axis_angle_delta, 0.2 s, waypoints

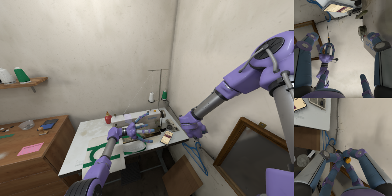R 498 -538 977, 21 -65 -73, -61 -67 42, 8, tips 0 -11 174, 18 -6 178, -6 17 177, -10 1 174. L 661 -206 960, -5 -100 1, 83 -4 -56, 195, tips 0 110 179, 110 0 179, 0 -110 179, -110 0 179. Camera 107 -25 1556, 84 -25 -48, -28 -96 0

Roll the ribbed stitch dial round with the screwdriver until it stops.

right position: 3.0 3.2 0.8; rotation: 0.70 -0.26 0.66 9.8; gripper: 0.0; thumb: 0.0 0.6 -0.4; index: -2.0 0.8 -1.1; middle: 0.6 -1.8 -1.1; ring: 1.1 -0.1 -0.7
left position: 0.0 0.0 0.0; index: 0.0 0.0 0.0; middle: 0.0 0.0 0.0; ring: 0.0 0.0 0.0
